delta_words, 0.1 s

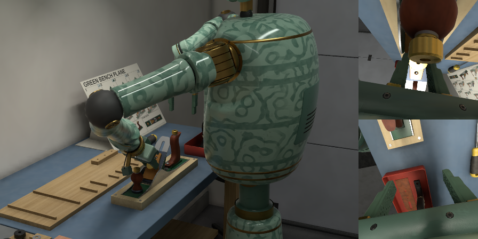R 13 543 1871, -1 100 0, -90 -1 44, 80. L -92 647 1598, 33 70 64, -84 -9 53, 29. Base. Camera 1616, 0 30 95, 100 0 0

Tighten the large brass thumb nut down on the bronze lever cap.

R left 1 away 1 tipaway 0 L left 1 down 1 tipaway 9 cw 19 tipleft 18 close 29 B500500500
